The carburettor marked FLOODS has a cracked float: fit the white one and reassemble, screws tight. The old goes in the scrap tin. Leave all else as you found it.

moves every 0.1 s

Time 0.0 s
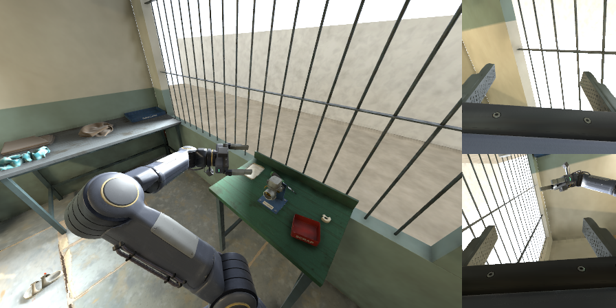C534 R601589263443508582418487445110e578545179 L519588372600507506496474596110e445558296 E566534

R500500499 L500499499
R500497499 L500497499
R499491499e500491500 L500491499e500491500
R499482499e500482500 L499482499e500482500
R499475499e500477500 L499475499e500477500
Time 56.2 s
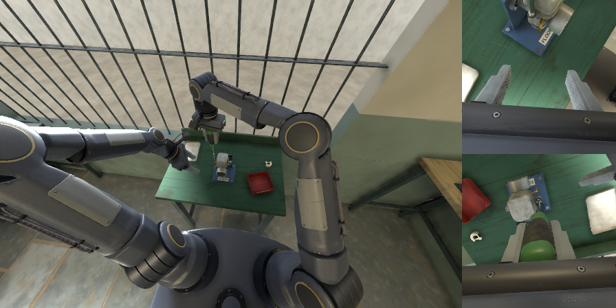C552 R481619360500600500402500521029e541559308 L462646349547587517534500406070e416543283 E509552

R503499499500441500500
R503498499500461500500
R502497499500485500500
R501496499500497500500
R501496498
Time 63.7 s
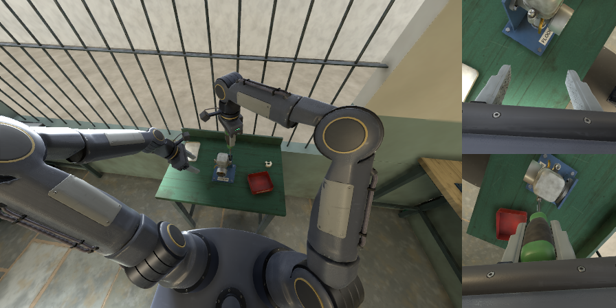C552 R500618358500600500465500594029e554550301 L461646349547587517534500406070e416543283 E509552

R501499500500561500500
R502499500500562500500
R502499500500562500500
R502498499500562500500
R501499499500562500500
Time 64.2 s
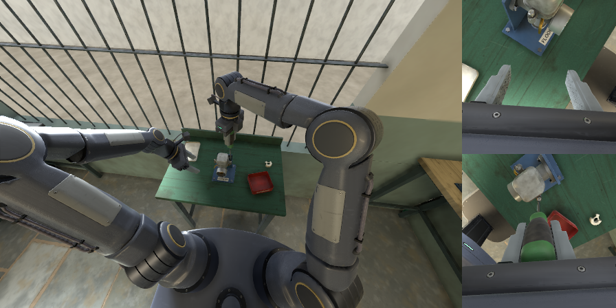C552 R500617358500600500567500574029e549547297 L462646349547587517534500406070e416543283 E509552

R502499499500562500500e492497495
R502499499500562500500
R502499499500562500500
R502499498500563500500
R502499498500562500500
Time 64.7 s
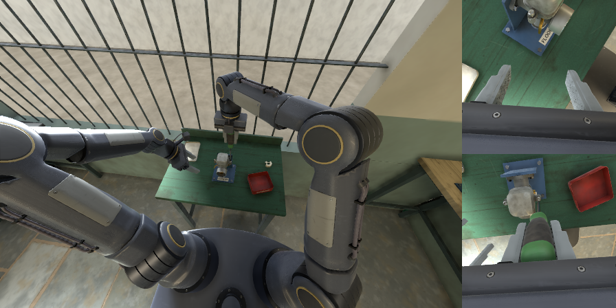C552 R501617358500600500596500473029e544545294 L462646349547587517534500406070e416543283 E509552

R502499498500562500500
R501500498500562500500
R501500498500562500500
R501499498500562500500
R501499498500562500500
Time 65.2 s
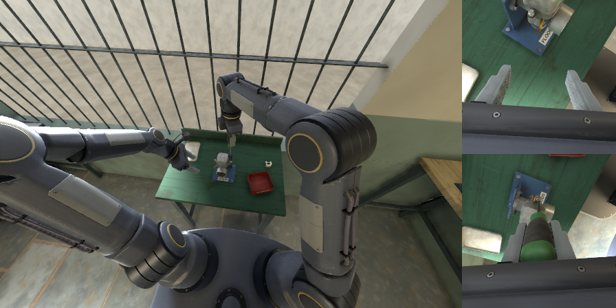C552 R501617358500600500520500402029e537544290 L462646349547587517534500406070e416543283 E509552

R500499497500561500500
R500499497500562500500
R500499498500558499500
R501499499500538499500
R501499499501515500500
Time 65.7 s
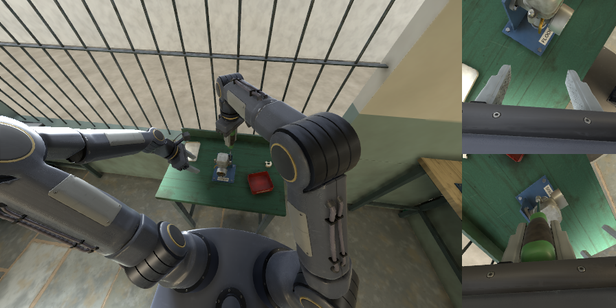C552 R501617357500600500437500422029e530544286 L462646349547587517534500406070e416543283 E509552

hold
hold
R501504499
R501508499500496500500
R501507499500476500500
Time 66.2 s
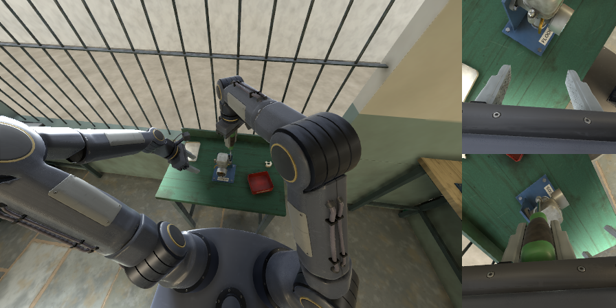C552 R501620357500600500440500420029e530544286 L462646349547587517534500406070e416543283 E509552

R501502499500453500500
R501501500500440500500
R501501500499437500500
R501501500499437500500
R501501499500437501500
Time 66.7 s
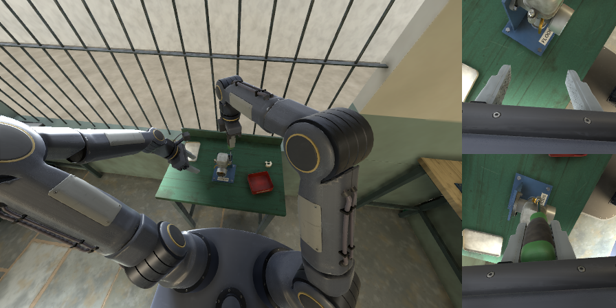C552 R501620358501600500538500408029e537544290 L462646349547587517534500406070e416543283 E509552

R501501499500437501500
R501501499499437501500
R500501499499437500500
R500501499499437500500
R500501498499437500500
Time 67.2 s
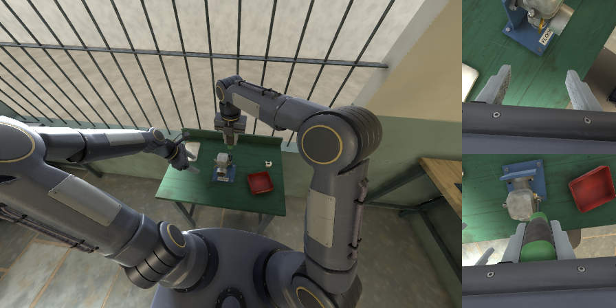C552 R501619358500600501600500492029e544546294 L462646349547587517534500406070e416543283 E509552

R500501498499436500500
R500501498499437500500
R501501498499437500500
R501501498499437500500
R501501497499438500500
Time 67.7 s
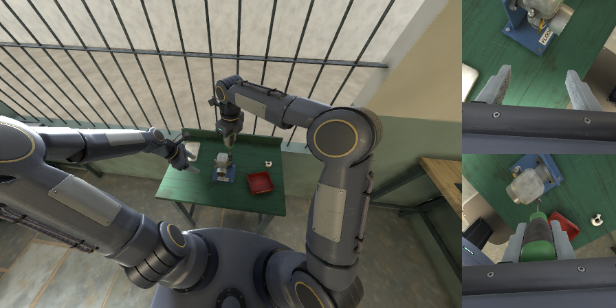C552 R500619358500600501552500586029e550548298 L462646349547587517534500406070e416543283 E509552

R501501497500437499500
R501501497500437499500
R501501498499438499500
R502501498499437499500
R502501498500437500500
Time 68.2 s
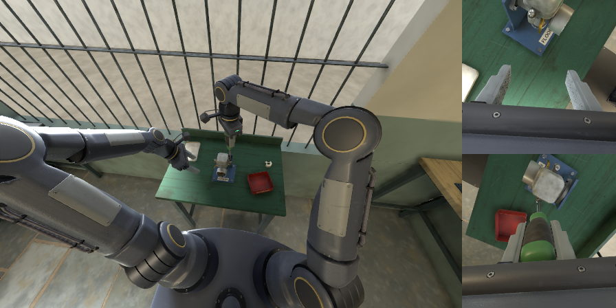C552 R500619358500600500447500585029e555551302 L462646349547587517534500406070e416543283 E509552

R502500497500442500500
R502496498500462500500
R501492499500488499500
R501491499500521500500
R500495499500547500500
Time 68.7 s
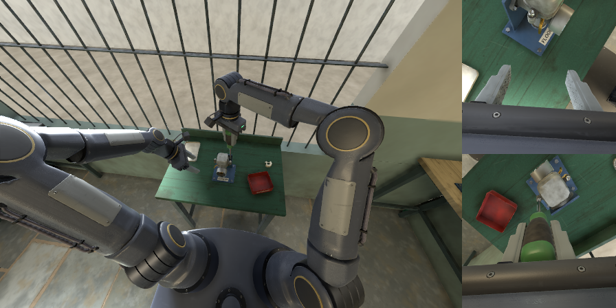C552 R500617358500600500429500571029e557552303 L462646349547587517534500406070e416543283 E509552

R501498500500559500500
R501499500500561500500
R501499500500562500500
R501499499500561500500
R501499499500562500500
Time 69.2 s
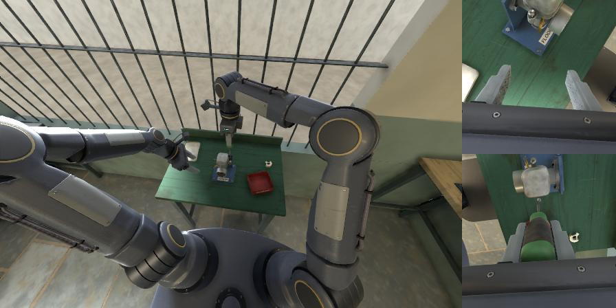C552 R500617358500600500530500595029e551549299 L462646349547587517534500406070e416543283 E509552

R502499499500562500500
R502499499500562500500
R502499499500562500500
R502499499500562500500
R502499499500563500500
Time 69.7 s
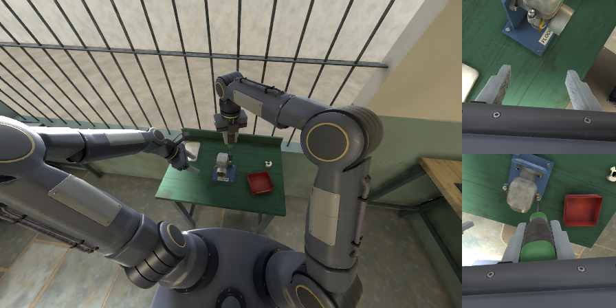C552 R501617358500600500599500517029e546546295 L462646349547587517534500406070e416543283 E509552

R502499498500562500500
R502499498500562500500
R501499498500562500500
R501499498500561500500
R501500497500562500500
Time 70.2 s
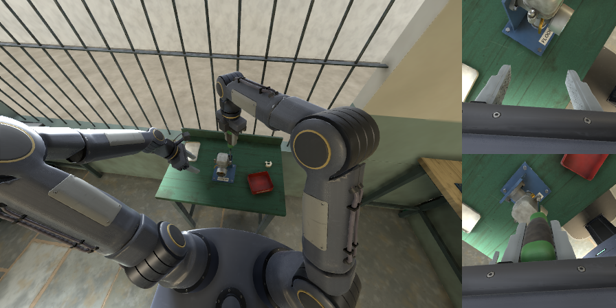C552 R501617358500600500560500420029e540545291 L462646349547587517534500406070e416543283 E509552

R501499497500563500500
R500499498500563500500
R500499498501563500500
R500499498500562499500
R501499498500557500500
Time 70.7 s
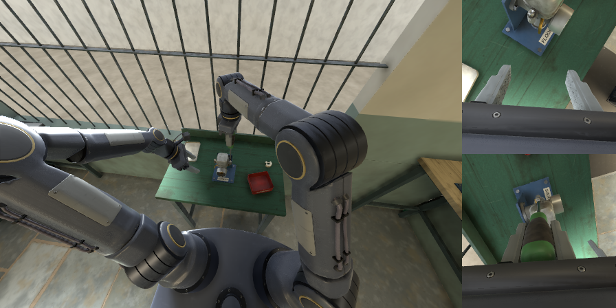C552 R501617357500600500457500410029e532544287 L462646349547587517534500406070e416543283 E509552

R501499499500537500500
R501499499501516500500
R501499499500503500500
hold
hold
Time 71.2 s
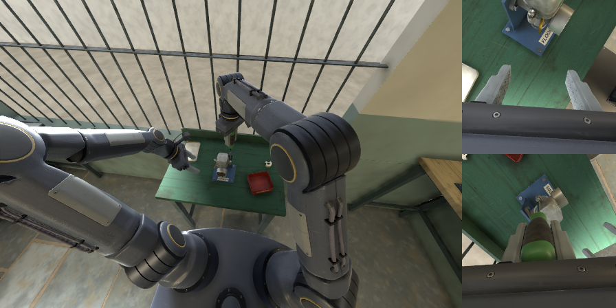C552 R501617357500600500437500423029e530544286 L462646349547587517534500406070e416543283 E509552

R501504498
R501508498500496500500
R501507499500476500500
R502503499500453500500
R502501499500440500500
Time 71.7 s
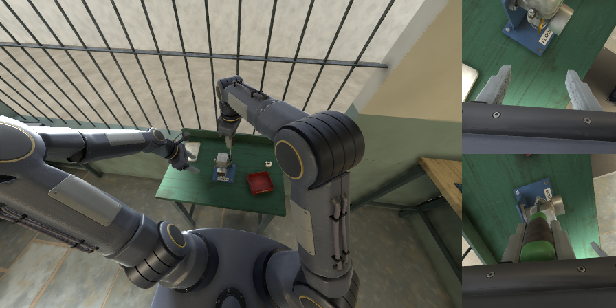C552 R501619358501600500475500403029e532544287 L462646349547587517534500406070e416543283 E509552

R502501499500438501500
R501501499500437500500
R501501499500438500500
R501501499499438500500
R501501500499437500500
